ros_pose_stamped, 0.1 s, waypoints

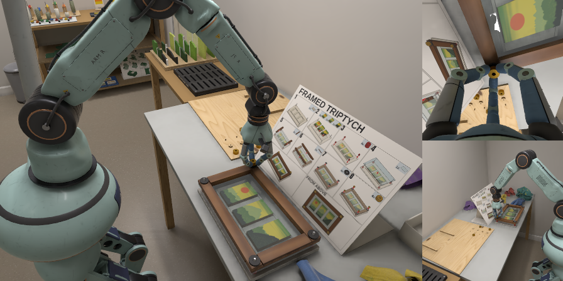R 483 -121 878, 0 0 -100, -66 75 0, 15, tips 0 -14 146, 15 7 146, -13 9 146. Base. Camera 63 -712 1478, 34 73 -59, 91 -42 -1
pose: {position: {x: 0.4834, y: -0.1214, z: 0.8777}, orientation: {x: -0.355, y: 0.935, z: -0.001, w: 0.002}}
gripper: {position: 0.0150}
thumb: {thumb_x: 0.0000, thumb_y: -0.0138, thumb_z: 0.1459}
index: {index_x: 0.0151, index_y: 0.0068, index_z: 0.1461}
middle: {middle_x: -0.0131, middle_y: 0.0094, middle_z: 0.1464}
base: {forward: 0.0000, left: 0.0000, turn_left: 0.000}

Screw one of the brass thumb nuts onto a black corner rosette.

pose: {position: {x: 0.4807, y: -0.1223, z: 0.8757}, orientation: {x: 0.083, y: 0.997, z: -0.001, w: 0.002}}
gripper: {position: 0.0010}
thumb: {thumb_x: 0.0000, thumb_y: -0.0025, thumb_z: 0.1401}
index: {index_x: -0.0032, index_y: 0.0009, index_z: 0.1363}
middle: {middle_x: 0.0029, middle_y: -0.0016, middle_z: 0.1363}
base: {forward: 0.0005, left: 0.0001, turn_left: 0.000}
